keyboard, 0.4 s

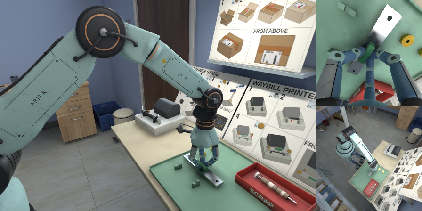R 138 452 551, -1 100 0, 87 1 49, 8, tips 0 -18 147, 5 6 145, -7 6 144. Base. Camera 488, -2 37 93, 100 5 0

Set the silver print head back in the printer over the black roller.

> a17 r34 w31 x8
